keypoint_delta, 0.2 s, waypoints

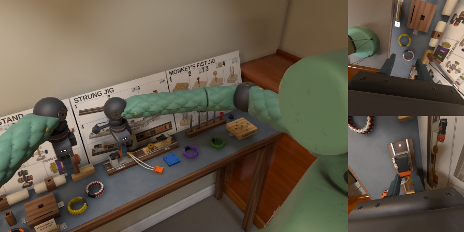R -224 799 871, -1 100 0, -51 0 86, 29. L -356 668 665, 0 100 0, -51 0 86, 54. Camera 871, -1 58 81, 100 2 0

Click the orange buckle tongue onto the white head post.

R494500497495500511505500493 L503500499498499502498501502
